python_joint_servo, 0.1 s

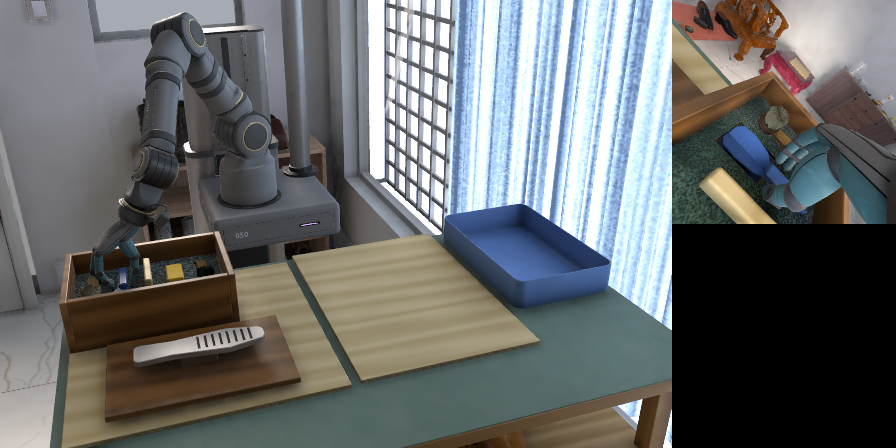R joints 71 27 42 113 -66 48 102, 382 -298 78, 0 9 -100, 0 -100 -9, 27, tips 13 19 105, 17 59 104, 4 60 104. Torso joints 509. Base. Camera 1516 -239 659, -87 27 -41, 31 95 -3
arm.servo_j([1.237, 0.463, 0.732, 1.964, -1.150, 0.840, 1.783])
arm.gripper.move(0.027)
arm.move_thumb(0.013, 0.019, 0.105)
arm.move_index(0.017, 0.059, 0.104)
arm.move_middle(0.004, 0.060, 0.104)
torso.move(0.509)
base.move(0.000, 0.000, 0.000)

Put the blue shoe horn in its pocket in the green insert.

arm.servo_j([1.243, 0.453, 0.739, 1.964, -1.135, 0.844, 1.769])
arm.gripper.move(0.032)
arm.move_index(0.017, 0.064, 0.105)
arm.move_middle(0.003, 0.064, 0.105)
